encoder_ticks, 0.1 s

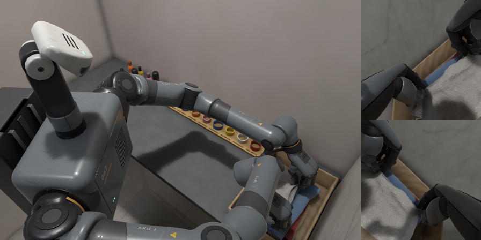R joints 90 25 -96 77 -123 77 -73, 588 16 77, 3 -4 -100, 89 -45 5, 0, tips 15 48 120, 25 59 124, 6 59 124, -13 54 121. L joints 42 42 -42 85 58 -53 0, 685 152 79, 4 -2 -100, -79 61 -5, 0, tips 20 -43 122, 25 -61 125, 6 -57 124, -13 -52 121. Torso joints 666. Base. Camera 358 -384 933, -10 69 -72, 99 10 -4
3071,2335,951,2926,650,2920,1218,0,15,48,120,25,59,124,6,59,124,-13,54,121,2525,2521,1573,3013,2704,1442,2043,0,20,-43,122,25,-61,125,6,-57,124,-13,-52,121,666,0,0,2048

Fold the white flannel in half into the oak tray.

3065,2330,945,2915,640,2913,1220,0,23,76,102,23,37,114,6,48,118,-13,55,121,2527,2511,1571,3000,2702,1452,2040,0,23,-77,101,23,-33,112,6,-47,119,-13,-52,121,666,0,0,2048
